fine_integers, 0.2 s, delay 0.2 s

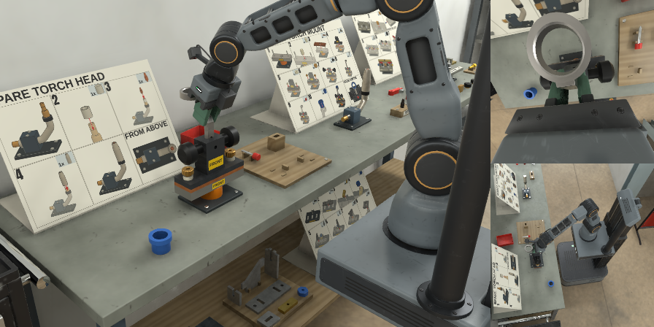R 519 167 205, 42 0 -91, 0 -100 0, 18. Base. Camera -271 879 616, 61 -65 -45, -73 -69 1
51870,16653,20455,-30650,14,-6795,1771,0,0,0

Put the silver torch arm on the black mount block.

51784,16620,19390,-30658,19,-6762,1,2,0,-3
